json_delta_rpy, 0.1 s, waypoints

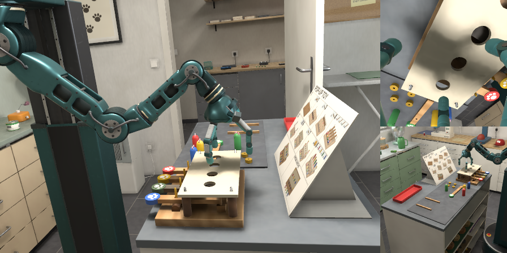R -13 533 140, 0 0 -100, -1 -100 0, 120, tips 0 -69 153, 59 34 152, -59 34 153. Base. Camera 828 614 466, -94 -19 -28, -17 98 -10

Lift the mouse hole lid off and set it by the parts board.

{"arm": {"position": {"x": -0.3, "y": 1.1, "z": -9.1}, "rotation": {"roll": -0.2, "pitch": 0.1, "yaw": -0.4}, "grip": 0.82, "thumb": {"thumb_x": 0.0, "thumb_y": -0.4, "thumb_z": -0.1}, "index": {"index_x": 0.3, "index_y": 0.1, "index_z": 0.0}, "middle": {"middle_x": -0.3, "middle_y": 0.1, "middle_z": 0.0}}}
